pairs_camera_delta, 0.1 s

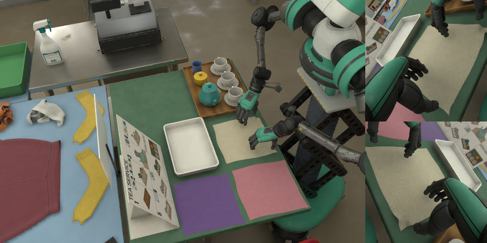R 318 -19 1688, 10 68 72, -68 58 -45, 69, tips 14 4 124, 22 88 127, 4 88 125, -13 85 122, -28 86 110. L 358 105 1567, 7 68 73, 93 21 -29, 67, tips 15 -6 124, 21 -88 126, 3 -87 126, -13 -84 122, -28 -89 109. Base. Camera 1282, -7 -68 -73

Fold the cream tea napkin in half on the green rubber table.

R: position x=-15 y=-1 z=+0 rotation rx=+0.9 ry=+3.6 rz=+4.1 grip=+1 thumb thumb_x=+1 thumb_y=+0 thumb_z=+0 index index_x=+0 index_y=+1 index_z=+0 middle middle_x=+0 middle_y=+1 middle_z=+0 ring ring_x=+0 ring_y=+4 ring_z=-1 little little_x=+0 little_y=+5 little_z=-2 | L: position x=-13 y=+2 z=-3 rotation rx=-0.4 ry=-3.4 rz=-3.7 grip=+1 thumb thumb_x=+0 thumb_y=+0 thumb_z=+0 index index_x=+0 index_y=+0 index_z=+0 middle middle_x=+0 middle_y=-1 middle_z=+0 ring ring_x=+0 ring_y=-5 ring_z=-1 little little_x=+1 little_y=-2 little_z=-1 | base forward=+0 left=+0 turn_left=+0.0
